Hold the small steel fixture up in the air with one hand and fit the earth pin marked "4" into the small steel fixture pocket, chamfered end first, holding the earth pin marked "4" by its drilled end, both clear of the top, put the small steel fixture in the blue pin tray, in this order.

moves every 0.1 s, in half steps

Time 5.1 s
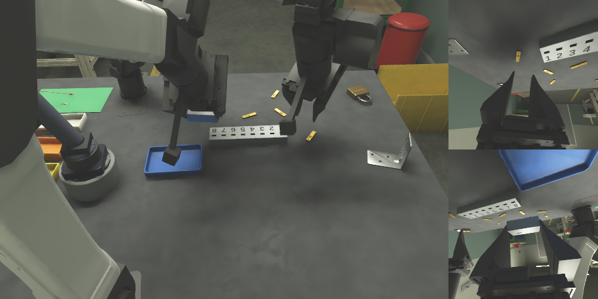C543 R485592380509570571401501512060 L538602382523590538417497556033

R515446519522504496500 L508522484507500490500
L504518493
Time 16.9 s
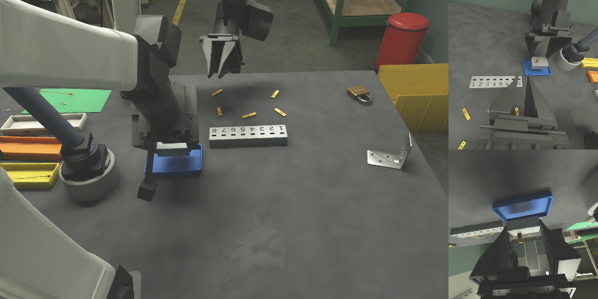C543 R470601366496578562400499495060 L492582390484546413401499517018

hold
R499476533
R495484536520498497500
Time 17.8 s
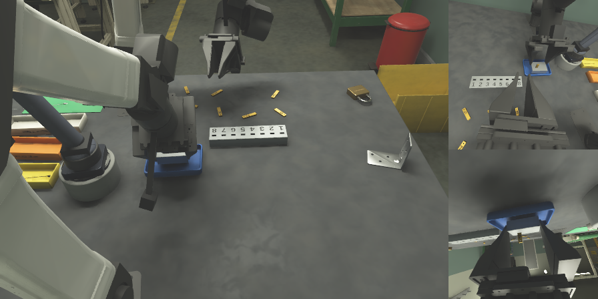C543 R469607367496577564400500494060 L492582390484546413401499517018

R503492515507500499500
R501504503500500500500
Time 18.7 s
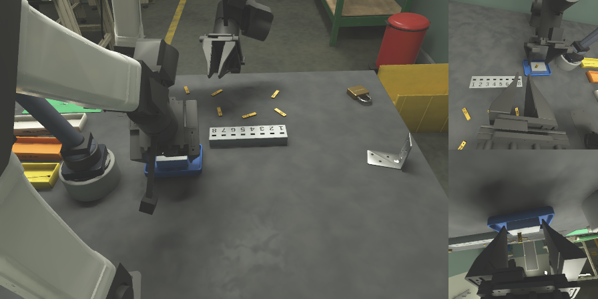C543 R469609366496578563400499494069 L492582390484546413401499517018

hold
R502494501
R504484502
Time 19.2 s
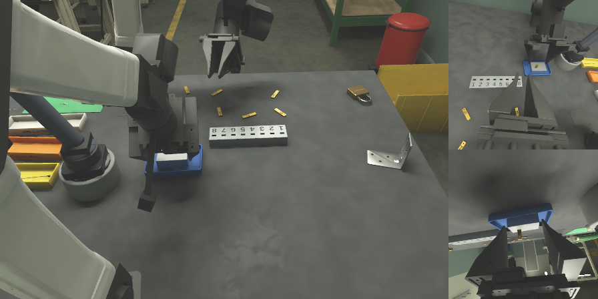C543 R469605366496578562400499494069 L492582390484546413401499517018

R502434505503500499506
R500426504
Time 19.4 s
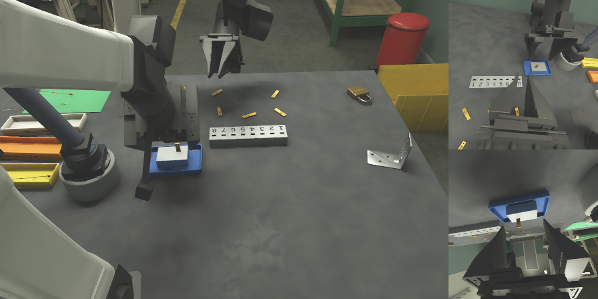C543 R469599366496578563400499494075 L492582390484546413401499517018

R500430500
R498442499
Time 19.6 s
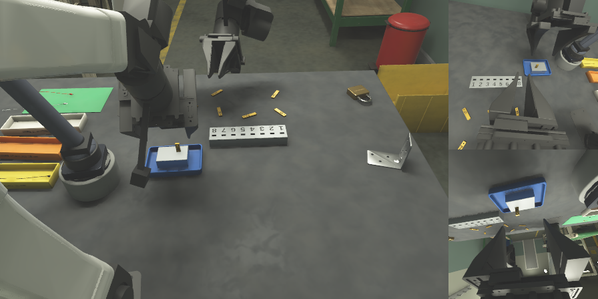C543 R469592366496577563400500494075 L492582390484546413401499517018

R499462497
hold
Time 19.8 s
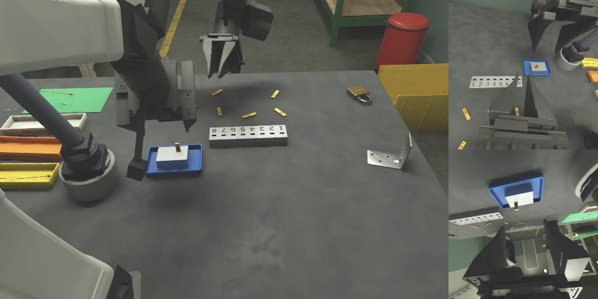C543 R469590366496578563400499494075 L492582390484546413401499517018

R500490500
hold
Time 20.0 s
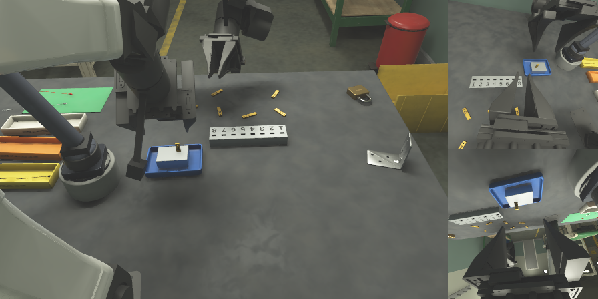C543 R469589366496578563400499494075 L492582390484546413401499517018

hold
hold
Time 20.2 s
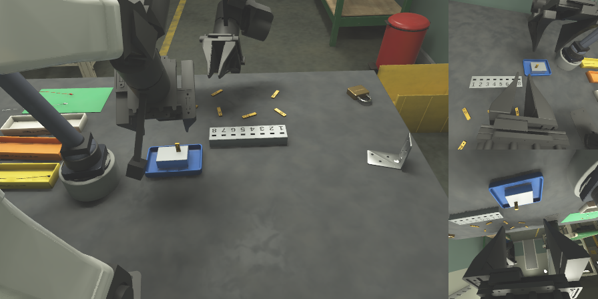C543 R469589366496578563400499494075 L492582390484546413401499517018

hold
hold
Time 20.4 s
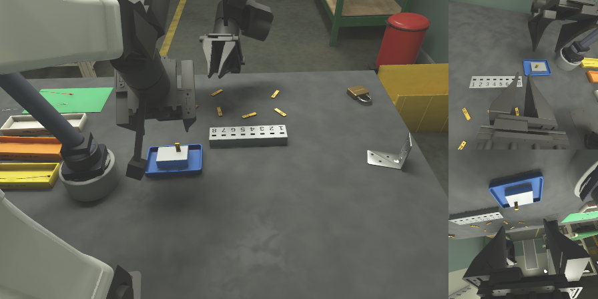C543 R469589366496578563400499494075 L492582390484546413401499517018

hold
hold
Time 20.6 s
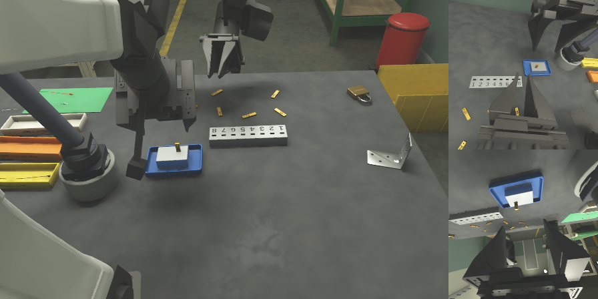C543 R469589366496578563400499494075 L492582390484546413401499517018

done
